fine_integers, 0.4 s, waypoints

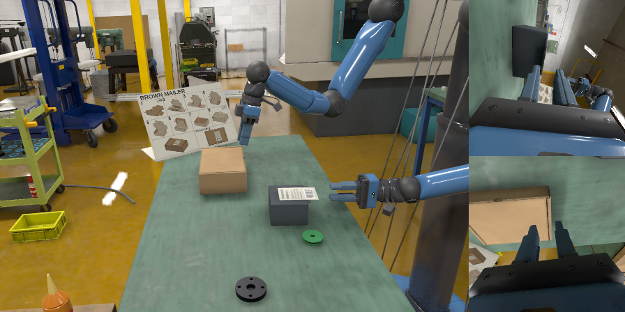R 610 -108 194, 24 0 -97, 1 100 0, 30. L 379 112 81, 98 -18 0, 0 0 100, 25. Base. Camera 821 1030 616, -14 -91 -38, -98 17 -4
61040,-10836,19427,204,28986,-16,2966,37854,11242,8087,12857,10726,10750,2541,0,0,0

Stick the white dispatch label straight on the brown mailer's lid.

61032,-10819,19437,202,28983,-19,2966,43352,9923,7469,13025,10601,10568,2541,-14,13,2
